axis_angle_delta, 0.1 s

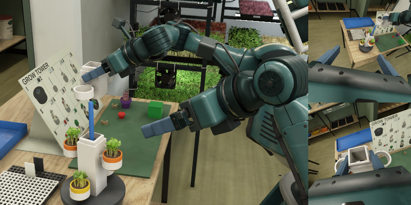R 563 -134 365, 79 -29 -54, -34 -94 0, 54. L 384 271 439, 63 -54 -56, -66 -75 0, 110. Base. Camera 447 863 737, -5 -91 -41, -100 3 4

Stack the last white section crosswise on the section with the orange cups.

right position: -0.1 4.6 3.2; rotation: 0.00 0.00 -1.00 3.0; gripper: 4.5
left position: 0.0 0.0 0.0
